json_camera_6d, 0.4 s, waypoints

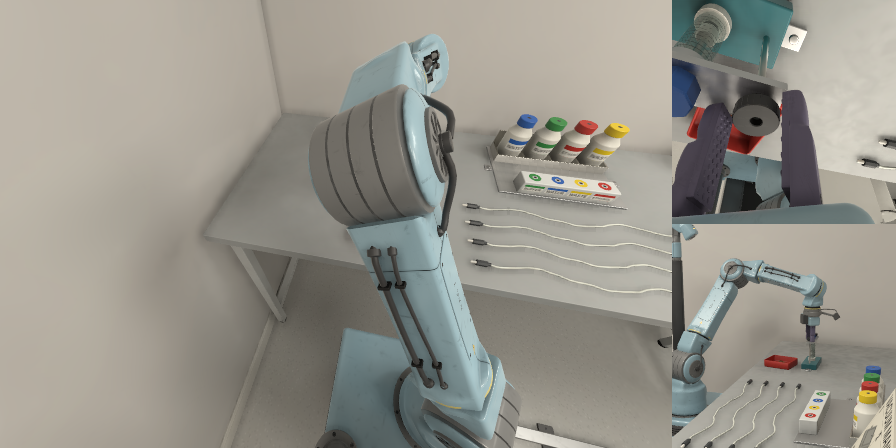R 147 -155 580, 0 61 79, 94 -28 21, 33. Camera 490, 0 -61 -79
{"arm": {"position": [0.147, -0.155, 0.580], "rotation": [-0.345, -0.745, 0.571, 0.939, -0.276, 0.207], "gripper": 0.033}}

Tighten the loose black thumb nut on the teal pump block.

{"arm": {"position": [0.136, -0.163, 0.585], "rotation": [-0.957, -0.232, 0.175, 0.291, -0.757, 0.585], "gripper": 0.033}}
